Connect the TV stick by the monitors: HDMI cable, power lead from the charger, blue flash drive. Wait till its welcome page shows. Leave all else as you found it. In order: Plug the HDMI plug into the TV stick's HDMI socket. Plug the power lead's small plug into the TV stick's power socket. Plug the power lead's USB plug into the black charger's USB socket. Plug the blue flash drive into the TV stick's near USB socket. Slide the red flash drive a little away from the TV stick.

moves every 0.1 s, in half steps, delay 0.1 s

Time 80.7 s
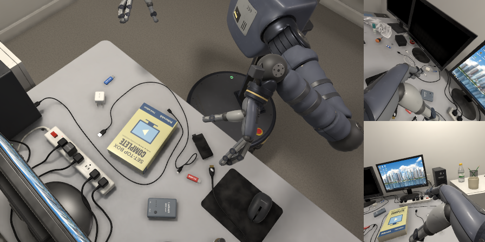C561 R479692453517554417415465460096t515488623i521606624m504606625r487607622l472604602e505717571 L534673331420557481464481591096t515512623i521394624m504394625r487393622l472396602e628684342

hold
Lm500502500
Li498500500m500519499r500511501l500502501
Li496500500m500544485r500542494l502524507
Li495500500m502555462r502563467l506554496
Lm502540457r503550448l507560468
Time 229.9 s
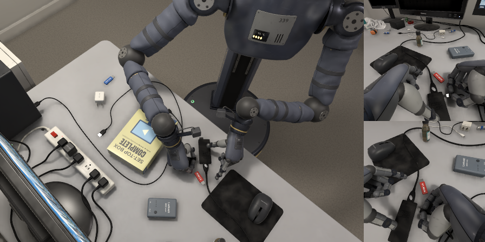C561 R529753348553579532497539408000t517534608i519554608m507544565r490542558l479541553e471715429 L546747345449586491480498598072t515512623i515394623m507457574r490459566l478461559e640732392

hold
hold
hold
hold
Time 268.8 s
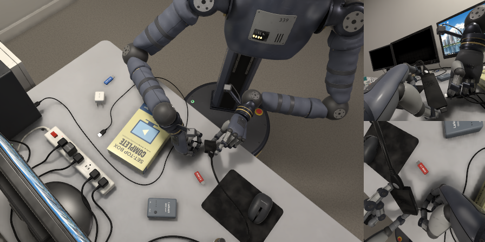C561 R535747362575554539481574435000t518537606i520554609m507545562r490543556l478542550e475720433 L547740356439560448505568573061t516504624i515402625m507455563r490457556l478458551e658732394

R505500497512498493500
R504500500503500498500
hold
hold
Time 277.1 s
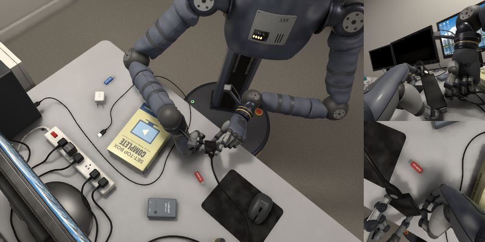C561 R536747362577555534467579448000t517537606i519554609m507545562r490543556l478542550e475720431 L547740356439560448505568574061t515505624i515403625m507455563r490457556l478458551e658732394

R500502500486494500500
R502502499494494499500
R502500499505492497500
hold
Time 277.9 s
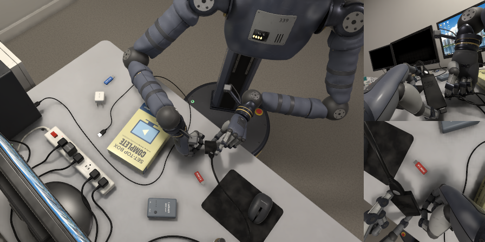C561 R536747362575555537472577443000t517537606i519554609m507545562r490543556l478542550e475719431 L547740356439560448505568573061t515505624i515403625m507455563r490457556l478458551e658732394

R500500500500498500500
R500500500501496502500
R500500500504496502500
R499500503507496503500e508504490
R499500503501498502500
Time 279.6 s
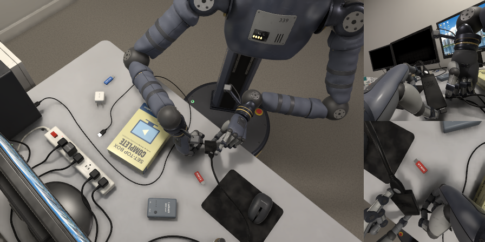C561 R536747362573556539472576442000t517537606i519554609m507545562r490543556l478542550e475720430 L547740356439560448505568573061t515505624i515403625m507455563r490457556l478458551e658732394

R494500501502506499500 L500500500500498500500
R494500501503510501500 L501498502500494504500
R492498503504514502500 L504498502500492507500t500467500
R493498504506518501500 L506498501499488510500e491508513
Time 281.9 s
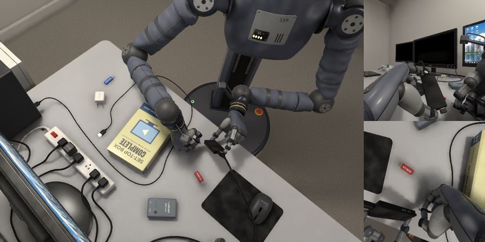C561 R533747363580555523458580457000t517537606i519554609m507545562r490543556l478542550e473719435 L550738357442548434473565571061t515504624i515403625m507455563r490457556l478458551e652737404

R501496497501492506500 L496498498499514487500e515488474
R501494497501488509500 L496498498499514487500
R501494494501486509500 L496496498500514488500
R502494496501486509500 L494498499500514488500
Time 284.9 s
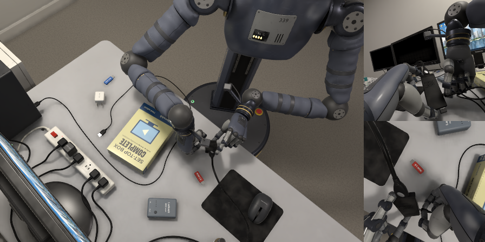C561 R536744362565565540457574449000t517537606i519554609m507545562r490543556l478542550e474715422 L547738356440560448504568573061t514504624i515403625m507455563r490457556l478458551e658732394

hold
R500498500
hold
hold
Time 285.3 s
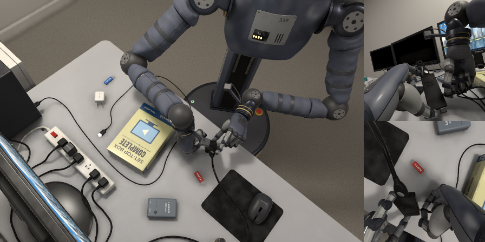C561 R536744362565565540457574449000t517537606i519554609m507545562r490543556l478542550e474715422 L547738356440560448504568573061t515505624i515403625m507455563r490457556l478458551e658732394

hold
R500500500499494494500
R502502499498488489500
R501504497500488486500
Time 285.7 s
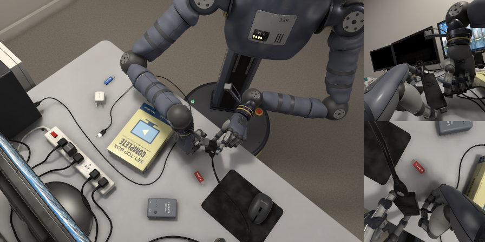C561 R536744362565563541461575447000t517537606i519554609m507545562r490543556l478542550e473715423 L547738356440560448504568573061t515505625i515403625m507455563r490457556l478458551e658732394

R501504497502488485500
R502504499491486489500
R502502499478486495500
R502502499486488497500
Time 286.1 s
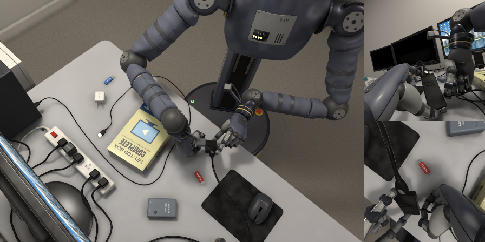C561 R536745361566561545474574438000t517537606i519554609m507545562r490543556l478542550e473715425 L547738356440560448504568573061t515505624i515403625m507455563r490457556l478458551e658732394

R502502499502490496500
R502502499508490497500
R502502499504490500500
Rt501509496i502490494
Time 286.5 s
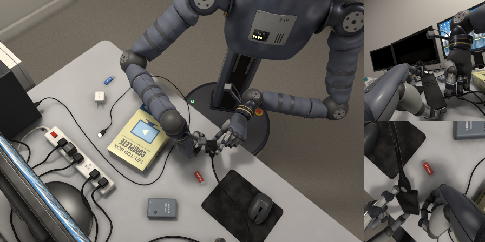C561 R536745361563558551480576438000t517537606i519554609m507545562r490543556l478542550e473715423 L547738356440560448504568573061t515505624i515403625m507455563r490457556l478458551e658732394

R501500502501498502500t501508497i501492495
hold
Ri502492495 L500500500500500500500
hold
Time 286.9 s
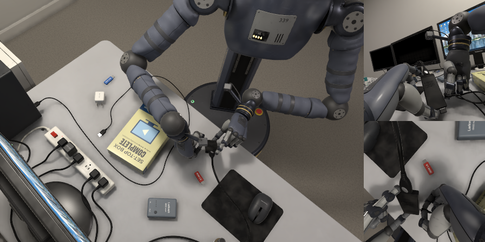C561 R536745361562559552480576438000t517537607i519554609m507545562r490543556l478542550e473715422 L547738356440560448504568573061t515505624i515403625m507455563r490457556l478458551e658732394

R502498499503494505500
R503498498505488508500t502508496i501491494
R502496496496486512500
R503496498488488515500t502509495i501490493
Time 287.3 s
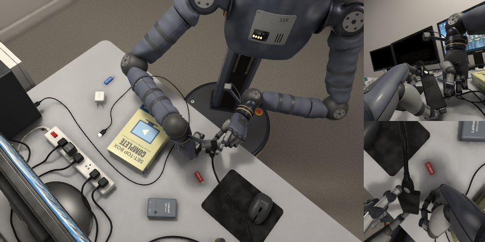C561 R536745361555562556481575437000t517537607i519554609m507545562r490543556l478542550e474714419 L547738356440561448504568574061t514505624i514403625m507455563r490457556l478458551e658732394

R502496499494488513500t503511494i503488493
R503498498503486512500t503512494i501487492
R504498495499486513500t503514492i499487491e498478471
R503498498491486513500t503515491i503485489
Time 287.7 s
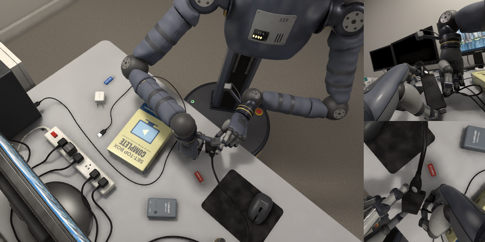C561 R536745361545567559480572434000t517537607i519554609m507545562r490543556l478542550e475713416 L547738356440561448504568574061t513505624i515403625m507455563r490457556l478458551e658732394

R503496501500490512500
R503498501511494507500t503514492i503486490e509486469
R503500498508498502500t503515491i503485489 Lt505467501
R503500498500502496500e489488502
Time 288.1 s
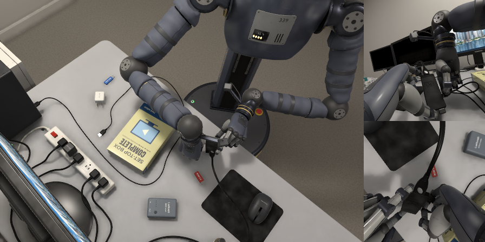C561 R536745360536569563479572434000t516537607i519554609m507545562r490543556l478542550e475708410 L547738356440561448504568574061t513505624i515403625m507455563r490457556l478458551e658732394

R503498501497504495500e488490507
hold
hold
hold
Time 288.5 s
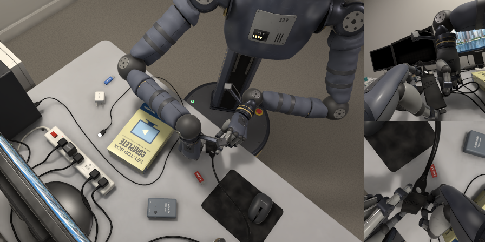C561 R536745360539569561480571433000t516537606i519554609m507545562r490543556l478542550e473707411 L547738356440561448505568574061t514505624i514403625m507455563r490457556l478458551e658732394

R501500502499502498500
R497500502499506494500
R497500502496506493500
R498502501495504496500
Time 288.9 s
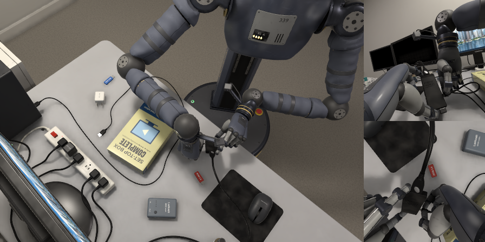C561 R535745361542568560480571433000t516537607i519554609m507545562r490543556l478542550e473707412 L547738356440561448505568574061t515505625i514403625m507455563r490457556l478458551e658732394

R498502501503504498500t503514492i503486490
R498500501511504498500t503515491i503485489
R500500500503502498500t502511494i502488492
R500500500494500499500t502507496i502492494 Lt501467500
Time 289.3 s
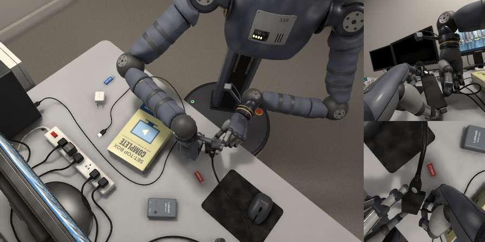C561 R535745361545566560479573435000t516537607i519554609m507545562r490543556l478542550e472707413 L547738356440561448505568574061t516505625i515403625m507455563r490457556l478458551e658732394

R499500503496502498500
R501500502502502499500i500492495
R500500500499502498500
R502500499493502500500
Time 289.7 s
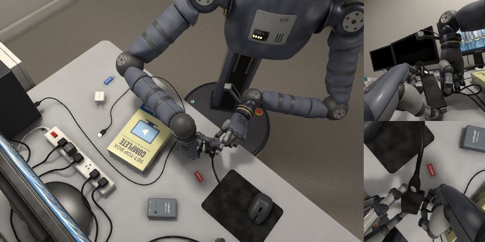C561 R535745361547567558480572434000t517537606i521554609m507545562r490543556l478542550e471707415 L547738356440560448504568574061t516505624i515403625m507455563r490457556l478458551e658732394

R501500502497502499500
R502500503503502498500
hold
R502500499502500499500
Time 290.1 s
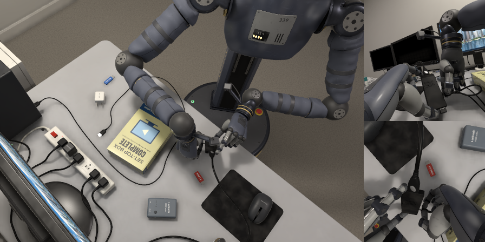C561 R535745361548566557479572434000t517537606i520554609m507545562r490543556l478542550e471707415 L547738356440561448504568574061t515505624i515403625m507455563r490457556l478458551e658732394

hold
hold
R498500501500504500500
R495502503501508497500
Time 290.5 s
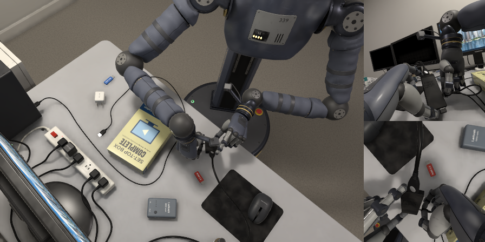C561 R535745361549566557479572434000t517537606i520554609m507545562r490543556l478542550e471707416 L547738356440560448504568574061t515505624i515403625m507455563r490457556l478458551e658732394

R495502503502514499500
R495500503502518503500
R498500504500520504500 Lt500467500i502533500
R498500504502520503500
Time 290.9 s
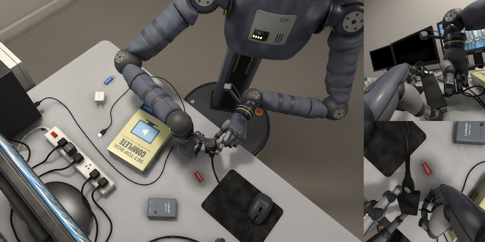C561 R535745361554566552472573438000t517537606i520554609m507545562r490543556l478542550e470707417 L547738356440560448504568574061t516505624i515403625m507455563r490457556l478458551e658732394

R499500506505526504500
R500500504505528504500
R499500503504520502500
hold
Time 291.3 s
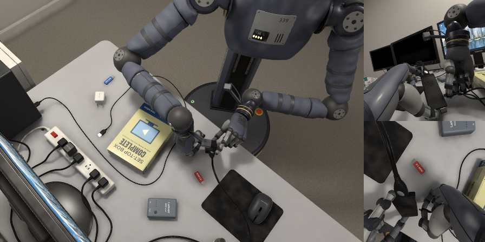C561 R535745362561566543459574446000t517537606i520554609m507545562r490543556l478542550e469708420 L547738356440560448504568574061t515505624i515403625m507455563r490457556l478458551e658732394

R500500500
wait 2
R503498501
R504498500499502503500
hold
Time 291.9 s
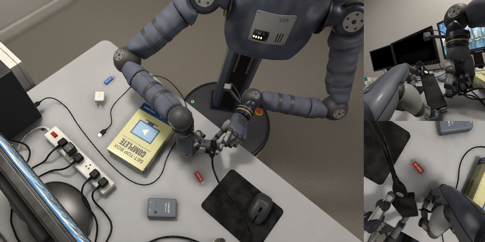C561 R535745362562566542457573447000t517537606i520554609m507545562r490543556l478542550e469708420 L547738356440560448504568574061t515505624i515403625m507455563r490457556l478458551e658732394

R503500501
R503498501
R503498501
hold
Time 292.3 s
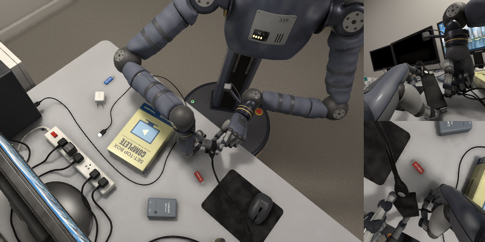C561 R535745362562567542457573447000t517537606i520554609m507545562r490543556l478542550e469708419 L547738356440560448504568574061t515505624i515403625m507455563r490457556l478458551e658732394

R501500502
R501498502
R501498502
R501498502
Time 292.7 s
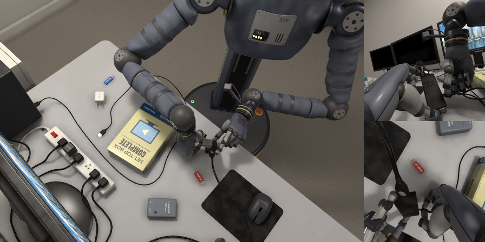C561 R536745362562567542457573447000t517537606i520554609m507545562r490543556l478542550e469708419 L547738356440560448504568574061t515505624i515403625m507455563r490457556l478458551e658732394

hold
R501500502499494494500
R500502500496488486500
R499504498497484483500
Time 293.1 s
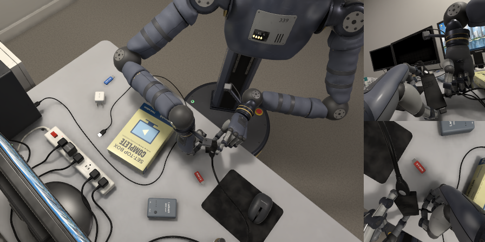C561 R536745362563564544463575445000t517537606i520554609m507545562r490543556l478542550e469708421 L547738356440560448504568574061t514505624i515403625m507455563r490457556l478458551e658732394

R499504498497484483500
R501504497491484486500
R501504497490486492500
R502502499495490496500
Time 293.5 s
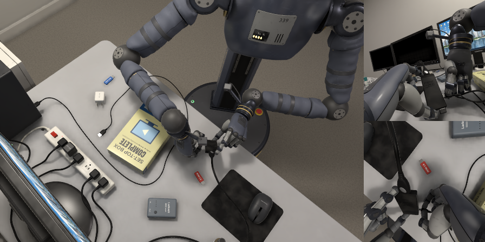C561 R536745362564560548477575437000t517537606i520554609m507545562r490543556l478542550e468708422 L547738356440561448504568574061t514505624i515403625m507455563r490457556l478458551e658732394

R502500499499492498500
hold
hold
R501500502
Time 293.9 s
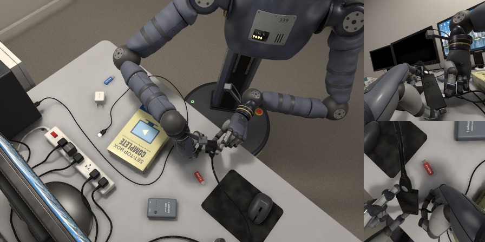C561 R536746361562560550480574436000t517537606i520554609m507545562r490543556l478542550e468708422 L547738356440560448504568574061t514505624i515403625m507455563r490457556l478458551e658732394

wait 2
R498500501502506503500
R494500501503512505500 Lt503467501
R494498501506518510500
R498496501507524515500
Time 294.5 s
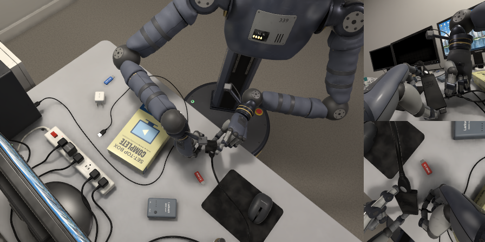C561 R535746362564561548474575439000t517537606i520554609m507545562r490543556l478542550e468708422 L547738356440560448504568574061t515505624i515403625m507455563r490457556l478458551e658732394

R503496501507524515500
R503498501507520512500
R503498501504510507500
R503498501
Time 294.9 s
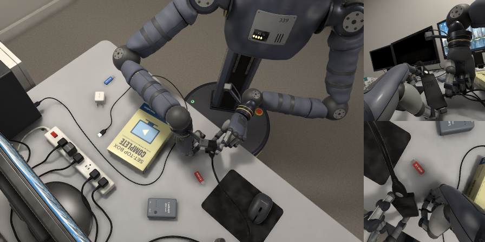C561 R535745361565565541458575449000t517537606i520554609m507545562r490543556l478542550e468708421 L547738356440560448504568574061t515505624i515403625m507455563r490457556l478458551e658732394

hold
R501498502
hold
R501498502
